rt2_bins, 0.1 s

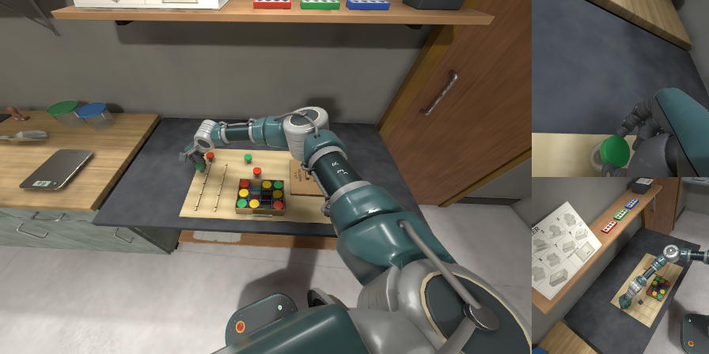R 688 53 51, 0 0 -100, 81 59 0, 17, tips 15 25 124, 15 71 125, 6 43 73, -10 40 65, -22 39 59. Base. Head -21 52. Camera 125 -29 609, 57 -22 -79, -36 -93 0

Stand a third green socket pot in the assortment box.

0 125 124 137 127 128 127 251 128 129 128 128 127 128 128 128 127 128 128 128 129 128 127 128 128 128 128 128
